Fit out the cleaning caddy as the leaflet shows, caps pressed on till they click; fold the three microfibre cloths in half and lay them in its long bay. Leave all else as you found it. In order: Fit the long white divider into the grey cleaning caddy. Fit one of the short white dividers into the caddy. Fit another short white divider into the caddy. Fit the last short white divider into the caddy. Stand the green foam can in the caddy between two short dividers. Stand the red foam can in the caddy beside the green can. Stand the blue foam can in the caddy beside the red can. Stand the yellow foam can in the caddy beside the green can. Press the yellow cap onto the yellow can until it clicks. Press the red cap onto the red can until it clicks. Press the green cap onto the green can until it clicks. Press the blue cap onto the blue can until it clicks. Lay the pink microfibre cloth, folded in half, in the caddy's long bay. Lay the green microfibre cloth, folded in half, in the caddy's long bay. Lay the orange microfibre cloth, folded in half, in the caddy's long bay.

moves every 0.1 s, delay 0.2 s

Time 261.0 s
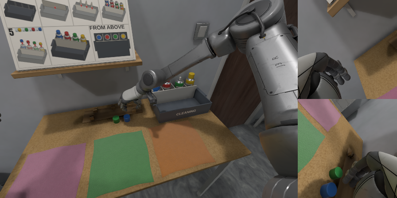C538 R473609368498594533400500492042t514523634i525580635m507582635r489583632e566510338 L376573307487599494539499408069t512492634i525407635m506407635r489406631e351516210 E485538

R468516497501500501500t500499500
R470518500
R472519502
R481520502
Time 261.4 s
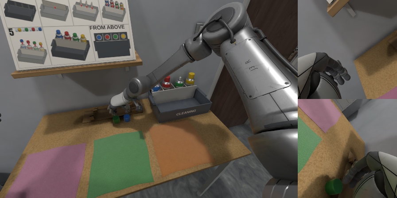C538 R458617368497594534400500492045t514520634i525581635m507581635r489582632e550515341 L376573307487599494539499408069t512492634i525407635m506407635r489406631e351516210 E485538

R492521500
R498518500
R501514499
R501507500
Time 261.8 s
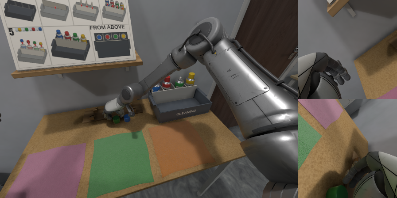C538 R453627368497594534400500491045t514520634i525581635m507581635r489582632e544522343 L376573307487599494539499408069t512492634i525407635m506407635r489406631e351516210 E485538

hold
R501499499
hold
hold
hold
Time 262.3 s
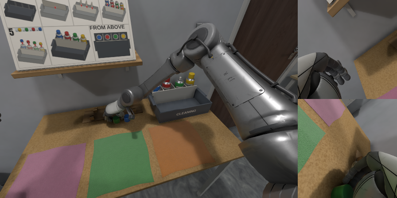C538 R453628368497594534400500491045t514520634i525581635m507581635r489582632e543524343 L376573307488599494539499408069t512492634i525407635m506407635r489406631e351516210 E485538

R502499500
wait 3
Rt500503500i500497500m500497500r500496500
Rt501507500i500494500m500493500r500492500
Rt502510500i500491500m500490500r500489500
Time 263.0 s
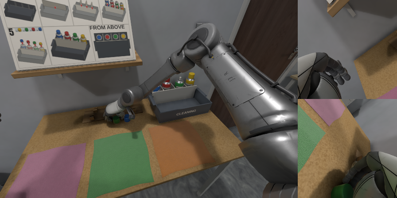C538 R453628369497594534400500491044t514521634i525581635m507581635r489581632e544524343 L376573307488599494539499408069t512492634i525407635m506407635r489406631e351516210 E485538

Rt502511500i500490500m500489500r500489500
Rt500501500i500492500m500499500r500494499
Rt501513496i499495498m500497498r500499499
Rt503528491i498489496m499494497
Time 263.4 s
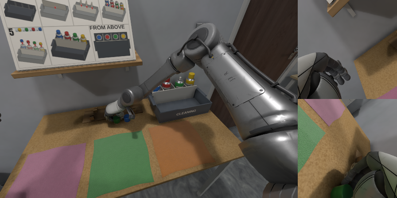C538 R453628369497594534400499491032t514524635i525572636m507574636r489568631e544524343 L376573307488599494539499408069t512492634i525407635m506407635r489406631e351516210 E485538

R501499500t504534488i498486495m499492497
Rt502525492i499487496m500492497
Rt502524493i499484496m500489497r500499500
Rt502524493
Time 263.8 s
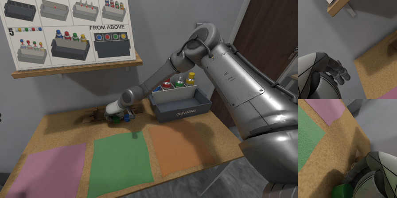C538 R453628369497594534400500491029t515529633i525575635m506575636r489569631e544524343 L376573307488599494539499408069t512492634i525407635m506407635r489406631e351516210 E485538

Rt502525492
Rt502526491m500489496
R502495499t502528491i497484495
R502489499t502528491i497483495m500489496
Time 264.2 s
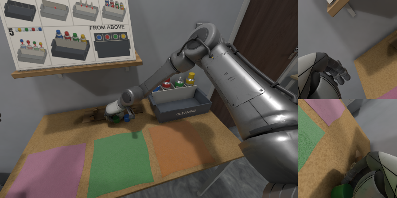C538 R453628369497594534400499491029t515528634i526574635m506574636r489568631e544524343 L376573307488599494539499408069t512492634i525407635m506407635r489406631e351516210 E485538

R503482498t502529491
R505476497t502530490m500488496
R513474498t503530489i498482494
R524477499t503531489i498481494
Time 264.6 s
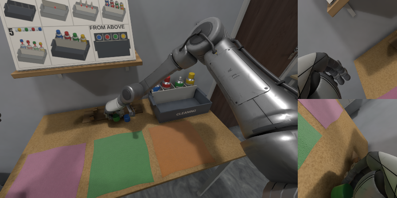C538 R454621368497594534400499491029t515529634i525574635m506574636r489568631e546518342 L376573307488599494539499408069t512492634i525407635m506407635r489406631e351516210 E485538

R532481499t503533487i498480493m500487495
R535482499t503535486i498479493
R536482499t503535486m499486495
R536483499500501499500t503535487
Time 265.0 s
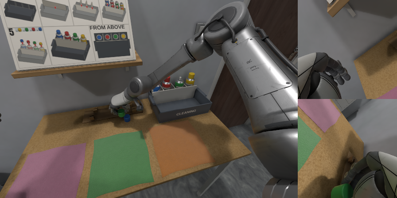C538 R466612368496594534400499491029t515529634i525574635m507575636r489568631e559511339 L376573307488599494539499408069t512492634i525407635m506407635r489406631e351516210 E485538

R536484500t503534487
R536484500t503534487
R536484500t503535486
R536483499t503535486e540502488
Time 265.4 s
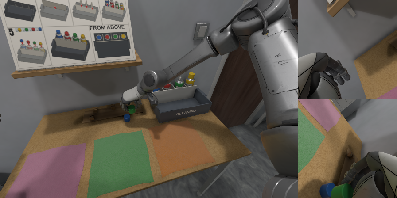C538 R483604368497594535400500492029t515529634i526574635m506574636r489568631e575507335 L376573307488599494539499408069t512492634i525407635m506407635r489406631e351516210 E485538

R536483500t503535487e540505487
R537484502t503534487e538504485
R536486507499501500500t503534487e535506486
R534488513t503535487e531511488
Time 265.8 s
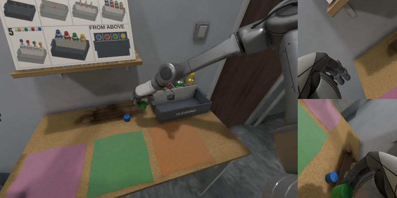C538 R497598368497594535400500492029t515529634i526574635m506574636r489568631e592507328 L376573307488599494539499408069t512492634i525407635m506407635r489406631e351516210 E485538

R533490518t503535487e527514490
R531490521t503534487i497479493e522514492
R531490521t503534487e520513492
R532491520t503534487e518511492
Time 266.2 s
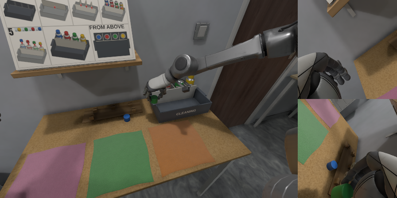C538 R511593375497594534400499493029t515529634i526574635m506574636r489568631e605511322 L375572308488599494539499408069t512492634i525407635m506407635r489406631e350516210 E485538

R532491520t503534487e515509493
R532490521501501499500t502534487e512508494
R532490521t502534487e511508494
R531490521500501500500t502534487e509507495
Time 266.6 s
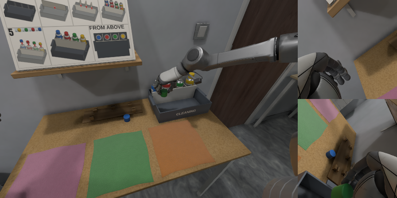C538 R525589385497594534400500493029t515529634i525574635m506574636r489568631e613516318 L375573308487599494539499408069t512492634i525407635m506407635r489406631e350516210 E485538

R531491520t502534487
R531490520t502534487
R532490521t502534487
R532490521t502534487
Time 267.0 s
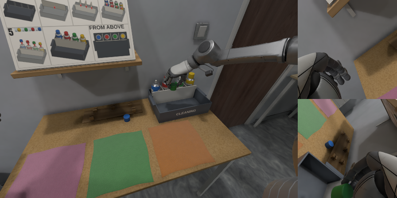C538 R538585394497594534400499494029t515529634i525574635m506574636r489568631e617519316 L375573308487599494539499408069t512492634i525407635m506407635r489406631e350516210 E485538

R527492523t502534487
R519495527t502534487
R511499532t502534487
R505501535t502534487
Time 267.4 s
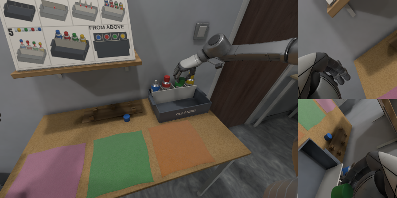C538 R550582405497594534400499494029t515529634i525574635m506574636r489568631e616521318 L375572308487599494539499408069t512492634i525407635m506407635r489406631e350516210 E485538

R503502534t502534487
R501501530501501499500t502534487
R501500524t502534487
R501499517t502534487
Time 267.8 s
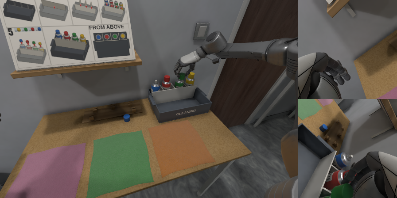C538 R552583419497594533400499494029t515529634i525574635m506574636r489568631e606526327 L375573307487599494539499408069t512492634i525407635m506407635r489406631e350516210 E485538

R501500510t502534487
Rt501534487
Rt501534487
Rt501534487
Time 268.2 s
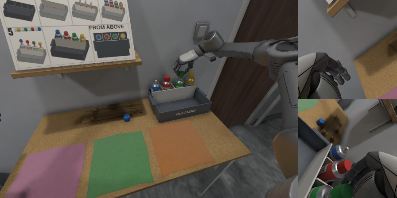C538 R553583425498594534400500495029t515529634i525574635m506574636r489568631e602529331 L376573307487599494539499408069t512492634i525407635m506407635r489406631e350516210 E485538

Rt501534487
R500499499t501534487
Rt501534487
R499499498t501534487i497478493
R499499498t501534487
Rt501534487
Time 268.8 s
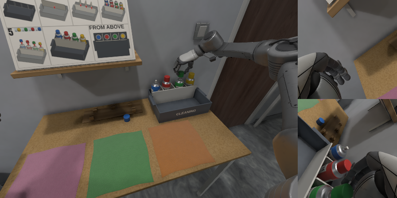C538 R552583425498594534400500495029t515529634i525574635m506574636r489568631e602528330 L375573307487599494539499408069t512492634i525407635m506407635r489406631e350516210 E485538

Rt501534487m501486494
Rt501534487
Rt501534487
R500501500500500502500t501534487
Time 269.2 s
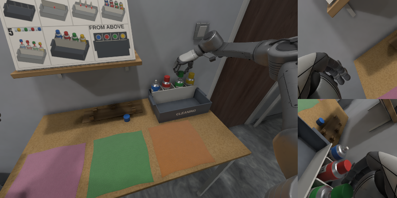C538 R552583425498594534400500495029t515529634i525574635m507574635r489568631e602528331 L375573307487599494539499408069t512492634i525407635m506407635r489406631e350516210 E485538

R501503501500500503500t501534487
R501504501499500503500t501534487
R501503500499500503500t501534487
R500503500t501534487
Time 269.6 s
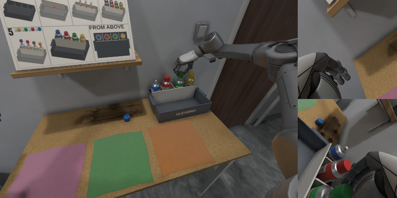C538 R552585425495594534400497495029t515529634i525574635m507574635r489568631e602531331 L375573307487599494539499408069t512492634i525407635m506407635r489406631e350516210 E485538

R500503499t501534487
R500503498t501534487
R500503498t501534487
R500503499t501534487
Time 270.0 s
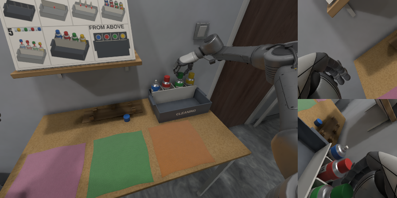C538 R552586426493594533400495495029t515529634i525574635m507574635r489568631e602532331 L375573307487599494539499408069t512492634i525407635m506407635r489406631e350516210 E485538

R500504499t501534487
R500503499t501534487
R500502499t501534487
R500502499t501534487
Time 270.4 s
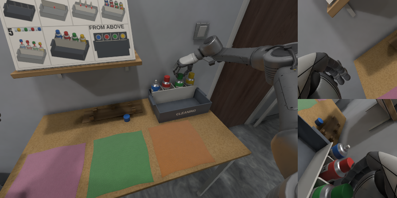C538 R552588426494594533400495495029t515529634i525574635m507574635r489568631e602533331 L375573307487599494539499408069t512492634i525407635m506407635r489406631e350516210 E485538

R500503499t501534487
R500503499t501534487
R500503499t501534487
R501503499t501534487
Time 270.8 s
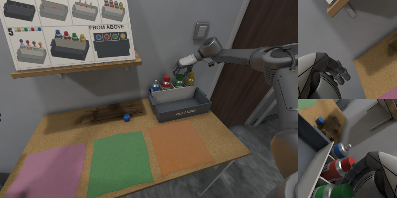C538 R552590426493594533400495495029t515529634i525574635m507574635r489568631e602534332 L375573307487599494539499408069t512492634i525407635m506407635r489406631e350516210 E485538

R501504499500500501500t501534487
R500505499t501534487e497501502
R500506499t501534487e497501502
R500507500t501534487
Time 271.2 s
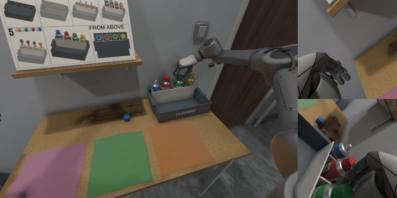C538 R552590426493594534400494495029t515529634i525573635m507574635r489568631e602534332 L375573308487599494539499408069t512492634i525407635m506407635r489406631e350516210 E485538

R500509500t501534487
R500509500t501534487
R501510500t501534487
Rt501534487
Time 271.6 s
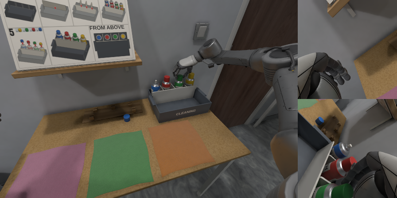C538 R552590426493594534400494495029t515528634i525573635m507574635r489568631e602534332 L375573308487599494539499408069t512492634i525407635m506407635r489406631e350516211 E485538

R500510500t504536486i498480493m499488496
Rt504536486
Rt504536486
Rt504536486
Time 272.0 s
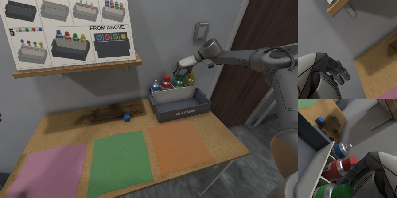C538 R552591426493594534400494495029t515529634i526573635m507574635r489568631e602534333 L375573308487599494539499408069t512492634i525407635m506407635r489406631e350516211 E485538

R501509500t504536486
R501507500t504536486
R500504500t504536486
R500502500t504536486
R500500500500500500500t504536486
R501498499t504535486
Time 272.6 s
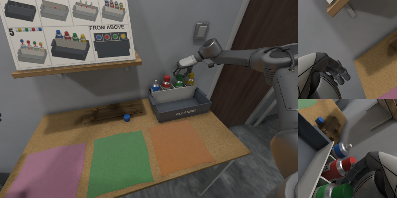C538 R552590426493594534400494495029t515529634i526573635m507574635r489568631e602533332 L375573308487599494539499408069t512492634i525407635m506407635r489406631e350516210 E485538

R501497499t504535486
R500496498t504535486
R500496498t504535486
Rt504535486
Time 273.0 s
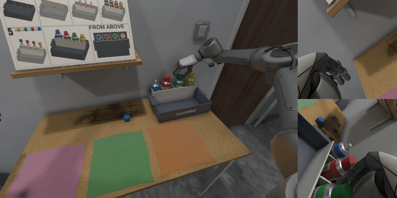C538 R552590426493594533400494495029t515529634i526573635m507575636r489568631e602533331 L375572307487599494539499408069t512492634i525407635m506407635r489406631e350516210 E485538

Rt504535486
Rt504535486m499487495
Rt504535486
R500499499t504535486
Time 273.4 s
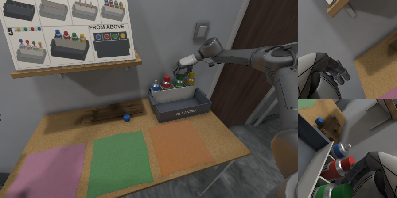C538 R552589426493594534400494495029t515529634i526573635m506574636r489568631e602533331 L376572307487599494539499408069t512492634i525407635m506407635r489406631e350516209 E485538

R500501498t504535486
R500501498t504535486
R500501498t504535486
R500502499t504535486
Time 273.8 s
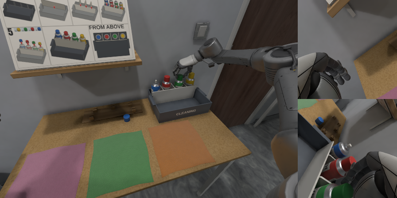C538 R552590426493594534400494495028t515529634i526573635m506574635r489568631e603533331 L375572307487599494539499408069t512492634i525407635m506407635r489406631e350516210 E485538

Rt504535486
Rt504535486i497479493
Rt504535486
R500499499t504535486
Rt503535486
Rt503535486
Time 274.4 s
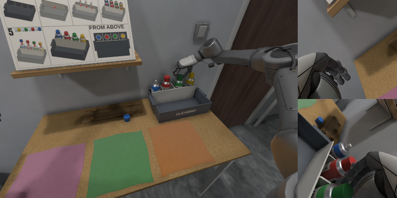C538 R552590426493594534400494495028t515529633i526573635m505574635r489568631e602533331 L375573307487599494539499408069t512492634i525407635m506407635r489406631e350516210 E485538

Rt503535486
Rt503530489i497482494m501489496
Rt501513497i498492498m500495499
Rt500499500i500501500m499500500
Rm499500500r500501500
Rm500501500r500502500
Rt500500499i500501500
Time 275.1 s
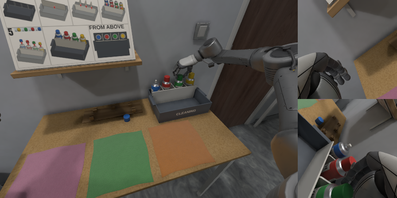C538 R552590426493594534400494495032t515527634i526575635m505575636r489568631e602533331 L375573307487599494539499408069t512492634i525407635m506407635r489406631e350516210 E485538

Rt500499500i500502500m500502500r500503500
Rt499494500i500506500m500506499r500507500
Rt499491500i499508500m501510499r500512500
Rt499493500i499506500
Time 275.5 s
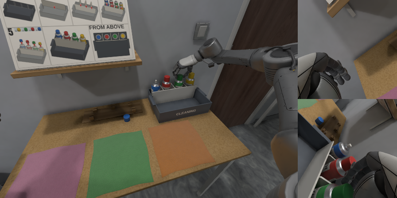C538 R552590426493594534400494495040t514523634i526579635m505580635r489574631e602533331 L375573307487599494539499408069t512492634i525407635m506407635r489406631e350516210 E485538

Rt499497500i499502500m501502500
Rm500498500r500502500
hold
hold
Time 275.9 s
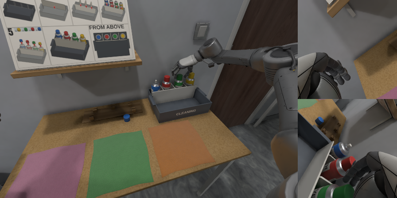C538 R552590426493594534400494495049t513518634i525583635m506584635r488583631e602533331 L375573307487599494539499408069t512492634i525407635m506407635r489406631e350516210 E485538

R501494498r500501500
R501488497i500501500
R500481496m501500500r500501500
R499477493t500498500i500502500m501502500r500503500
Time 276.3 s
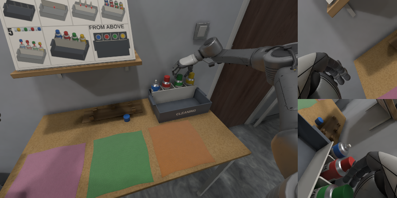C538 R552587425493594534400494495048t513518634i525583635m506583635r488583631e603532331 L375573307487599494539499408069t512492634i525407635m506407635r489406631e350516210 E485538

R496481483500500499500
R492490472500501498500
R490495466500501498500t500497500i500502500m500503500r500502500
R489498465500501498500t500498500m500502500
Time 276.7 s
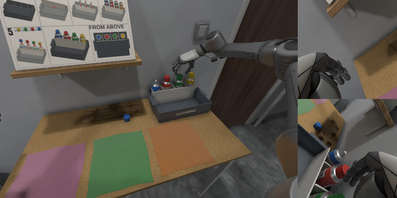C538 R550581419495594534400496496052t513517634i525585635m507585635r488586631e607525326 L376573307487599494539499408069t512492634i525407635m506407635r489406631e350516210 E485538

R488500465500500498500t499497500i500503500m500503500r500503500
R486501466499500498500t500499500m500501500r500501500
R481504470t500499500r500501500
R476507474499499500500
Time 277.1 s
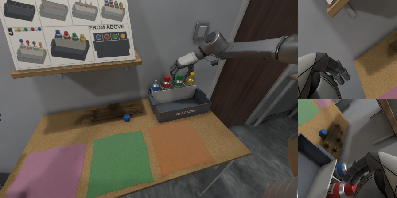C538 R545581404499594534400500497057t513514634i525588635m507588635r488588631e614520319 L375573308487599494539499408069t512492634i525407635m506407635r489406631e350516210 E485538

R473508477
R472509477500499500500i500499500e494494503
R473509477e493494504
R473508476500498501500r500499500e492496505
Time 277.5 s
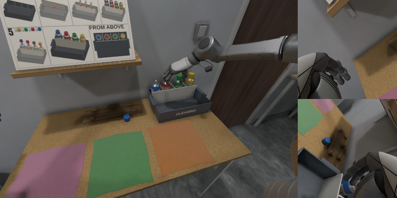C538 R533585394499594534400500496057t513514634i525588635m507588635r488588631e614517318 L375573308487599494539499408069t512492634i525407635m506407635r489406631e350516210 E485538

R473508476t500501500
R473509477m500499500
R473508477500499500500
R473509477i500499500
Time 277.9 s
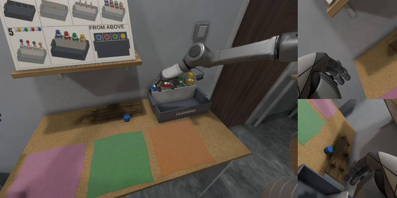C538 R520590383498594534400500495056t513515634i525587635m507587635r488588631e610514320 L375573308487599494539499408069t512492634i525407635m506407635r489406631e350516210 E485538

R473508477500498500500
R473509477t500501500i500499500m500499500r500499500
R473512482500499501500t500504500i499498500
R472515487500499501500t500501500i500499500
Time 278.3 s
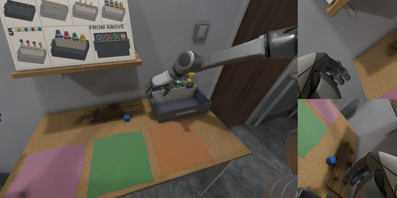C538 R509593375498594534400501493055t513515634i525586635m507587635r488587631e603511323 L375573308487599494539499408069t512492634i525407635m506407635r489406631e350516210 E485538

R471518492500498500500t500503500i500498500r500498500
R470519495t500507500i500496500m500498500r500497500
R471520497500499501500t500501500i500499500
R472520497500498501500t500504500i500497500
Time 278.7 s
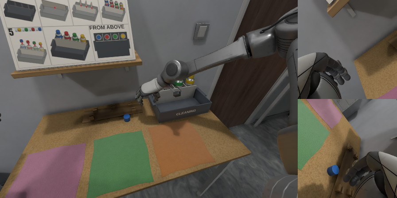C538 R494602371497594534400500491047t514520634i525583635m507585635r488585631e591511330 L376573308487599494539499408069t512492634i525407635m506407635r489406631e351516210 E485538

R472520496t500498500i500500501m500498500r500499500
R471519496501499500500i500499500r500499500
R471519497501499500500
R471519498501499501500m500499500
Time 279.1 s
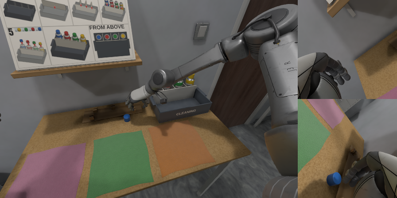C538 R483611370497594534401500489047t514520634i525582636m507583635r488584631e577514337 L376573307487599494539499408069t512492634i525407635m506407635r489406631e350516210 E485538

R472520500
R474520502
R483521502
R492520500
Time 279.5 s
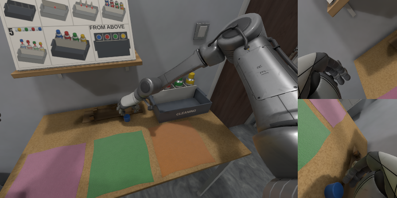C538 R469621371496594534401500488047t513519634i525582635m507582635r488583631e564520342 L376573307487599494539499408069t512492634i525407635m506407635r489406631e351516210 E485538

R499517499
R501512500
R501506499
R501501499
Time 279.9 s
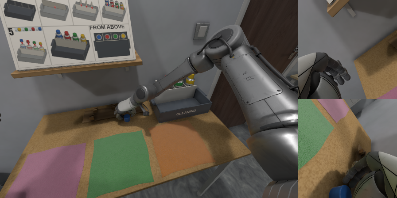C538 R468628371496594534401500488047t513519634i525582635m507582635r488583631e561526344 L376573307487599494539499408069t512492634i525407635m506407635r489406631e351516210 E485538

R501499499
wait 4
R502499500
hold
hold
